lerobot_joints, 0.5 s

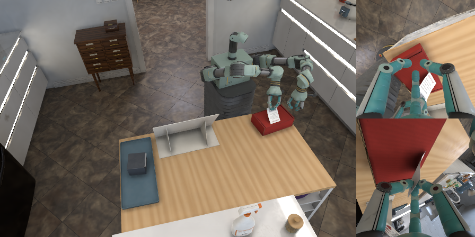R joints 127 -9 -108 88 -122 110 -110, 517 59 161, 55 -32 -77, 77 -15 61, 1, tips 0 -14 144, 4 -2 145, -6 1 145. L joints 115 28 -98 72 -115 125 1, 569 196 165, 0 0 -100, 100 1 0, 22, tips 0 19 147, 16 -9 147, -16 -9 146. Torso joints 243. Base. Camera 1484 -850 1370, -67 17 -72, 32 94 -8
{"right_j1.pos": 126.9, "right_j2.pos": -8.6, "right_j3.pos": -108.0, "right_j4.pos": 88.1, "right_j5.pos": -121.6, "right_j6.pos": 110.1, "right_j7.pos": -110.2, "right_grip.pos": 1, "right_thumb_x.pos": 0.0, "right_thumb_y.pos": -14.5, "right_thumb_z.pos": 143.6, "right_index_x.pos": 4.3, "right_index_y.pos": -1.7, "right_index_z.pos": 144.8, "right_middle_x.pos": -5.9, "right_middle_y.pos": 1.0, "right_middle_z.pos": 145.5, "left_j1.pos": 114.6, "left_j2.pos": 28.1, "left_j3.pos": -97.8, "left_j4.pos": 71.9, "left_j5.pos": -114.7, "left_j6.pos": 124.7, "left_j7.pos": 0.8, "left_grip.pos": 15, "left_thumb_x.pos": 0.0, "left_thumb_y.pos": 19.2, "left_thumb_z.pos": 146.8, "left_index_x.pos": 16.0, "left_index_y.pos": -9.2, "left_index_z.pos": 146.5, "left_middle_x.pos": -16.2, "left_middle_y.pos": -9.2, "left_middle_z.pos": 146.4, "t1.pos": 243.5, "forward.pos": 0.0, "left.pos": 0.0, "turn_left.pos": 0.0}

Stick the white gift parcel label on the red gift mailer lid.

{"right_j1.pos": 123.1, "right_j2.pos": -9.6, "right_j3.pos": -108.7, "right_j4.pos": 96.9, "right_j5.pos": -124.5, "right_j6.pos": 109.5, "right_j7.pos": -99.1, "right_grip.pos": 1, "right_thumb_x.pos": 0.0, "right_thumb_y.pos": -12.5, "right_thumb_z.pos": 142.6, "right_index_x.pos": -6.7, "right_index_y.pos": -3.7, "right_index_z.pos": 138.8, "right_middle_x.pos": 6.1, "right_middle_y.pos": -3.0, "right_middle_z.pos": 139.4, "left_j1.pos": 111.9, "left_j2.pos": 21.3, "left_j3.pos": -94.9, "left_j4.pos": 72.2, "left_j5.pos": -114.5, "left_j6.pos": 122.8, "left_j7.pos": 9.3, "left_grip.pos": 16, "left_thumb_x.pos": 0.0, "left_thumb_y.pos": 19.1, "left_thumb_z.pos": 146.8, "left_index_x.pos": 16.6, "left_index_y.pos": -9.9, "left_index_z.pos": 146.4, "left_middle_x.pos": -16.6, "left_middle_y.pos": -9.8, "left_middle_z.pos": 146.3, "t1.pos": 243.5, "forward.pos": -0.1, "left.pos": -0.1, "turn_left.pos": 0.0}
